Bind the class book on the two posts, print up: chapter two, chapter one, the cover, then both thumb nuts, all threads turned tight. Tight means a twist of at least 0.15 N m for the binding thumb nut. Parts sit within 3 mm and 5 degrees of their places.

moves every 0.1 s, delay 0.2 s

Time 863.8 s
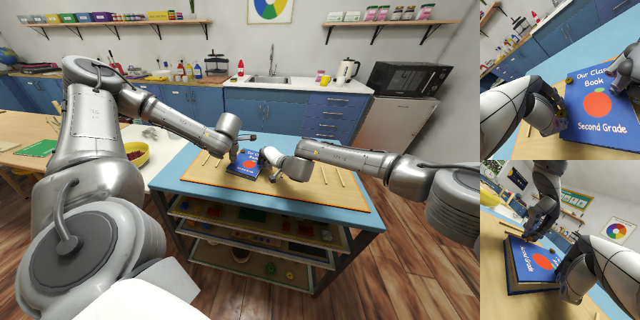C537 R522613394475583550463445575000t522548587i518556636m506547581r489536572e588550286 L491608396500600499508499400015t516466634i526435635m506435635r488453560e413523350

L501503500t499477492
L501503500t499477492
L500504499t499477492
L500504499t499477492
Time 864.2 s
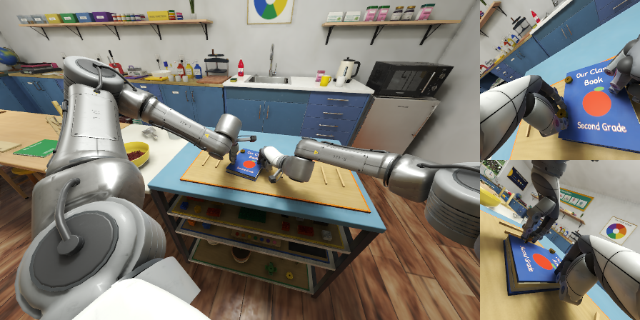C537 R522613395475583550463445575000t522548587i518556636m506547581r489536572e588550286 L491610396500600499508499400015t516466634i525435635m506435635r488453560e414523350

Lt499477492i498512496
Lt498477492
Lt498477492
Lt498477492
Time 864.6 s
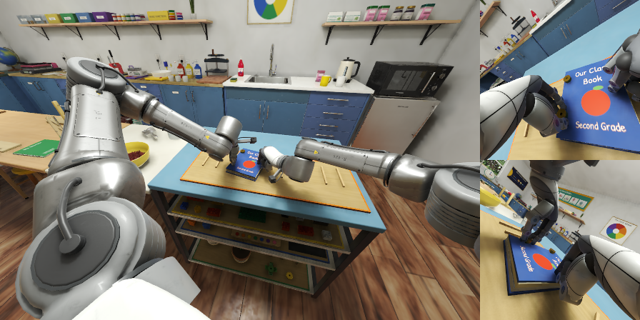C537 R522613394475583550463445575000t522548587i518556636m506547581r489536572e588550286 L491611396500600500508500400015t516466634i526435635m506435635r488453560e414523350

L500500499500501500500t498478492i498511496m500510496
L499500499500508500500t498478492
L499500499500517500500t498478492
L500500499500532500500t498478492
L499500499499544499500t498479493
L499500499499550499500t497479493
